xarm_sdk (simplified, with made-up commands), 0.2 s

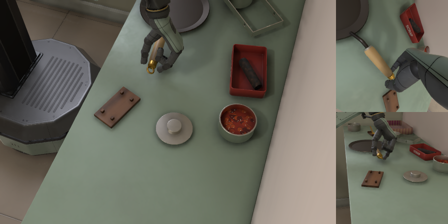R 670 -185 51, -34 -47 -82, 89 11 -44, 20, tips 20 29 149, 20 83 150, 8 53 88, -13 48 80. Camera 1010 -949 1122, -19 49 -85, 93 36 0
arm.set_servo_cartesian([670.1, -185.2, 50.8, -151.9, 22.3, 108.4])
arm.set_gripper_position(145)
arm.move_thumb(19.5, 29.3, 148.8)
arm.move_index(19.9, 83.3, 150.2)
arm.move_middle(8.0, 52.9, 87.5)
arm.move_ring(-13.4, 48.3, 79.5)

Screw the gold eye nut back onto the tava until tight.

arm.set_servo_cartesian([668.9, -185.8, 50.3, -166.0, 24.1, 102.8])
arm.set_gripper_position(146)
arm.move_thumb(19.8, 29.4, 148.9)
arm.move_index(19.8, 82.9, 150.2)
arm.move_middle(8.0, 52.9, 89.5)
arm.move_ring(-13.4, 48.1, 79.7)
